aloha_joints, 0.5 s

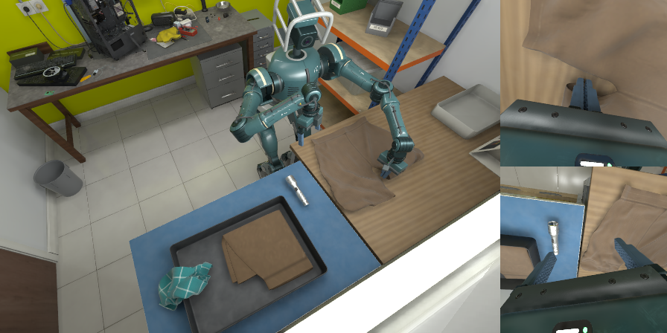R joints 96 40 -62 111 99 -113 52, 408 -155 240, 15 6 -99, -36 93 0, 110. L joints 91 12 -100 41 95 -78 123, 652 151 25, 11 -1 -99, -99 -8 -10, 3. Torso joints 286. Base. Camera 905 -645 1021, -50 21 -84, 44 90 -4
[1.581, 0.217, -1.744, 0.716, 1.666, -1.368, 2.151, 0.03, 1.682, 0.706, -1.075, 1.931, 1.737, -1.964, 0.899, 1.00, 0.286, 0.000, 0.000, 0.000]

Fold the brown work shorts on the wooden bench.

[1.612, 0.304, -1.765, 0.912, 1.493, -1.130, 2.244, 0.03, 1.682, 0.707, -1.075, 1.931, 1.736, -1.963, 0.899, 1.00, 0.286, 0.000, 0.000, 0.000]
